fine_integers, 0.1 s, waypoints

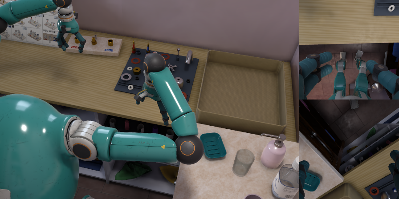R 302 -381 256, 0 0 -100, 50 87 0, 126, tips 0 -75 146, 12 74 147, -12 74 147. L 473 35 325, 0 0 -100, 0 -100 0, 54, tips 0 36 146, 12 -35 147, -12 -35 147. Base. Camera -482 -615 1187, 65 21 -73, 31 -95 1
30152,-38148,25574,-8120,-30335,-53,12610,0,-7493,14557,1152,7368,14672,-1151,7368,14672,47319,3549,32541,31382,3,40,5417,0,3627,14581,1151,-3499,14654,-1152,-3499,14654,0,0,0

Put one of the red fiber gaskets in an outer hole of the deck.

30248,-38237,25533,-8113,-30316,-82,12610,0,-7487,14560,1151,7361,14675,-1152,7361,14675,47412,3404,32506,31404,9,4,5525,0,3622,14588,1152,-3518,14693,-1151,-3518,14693,3825,-3354,-1524
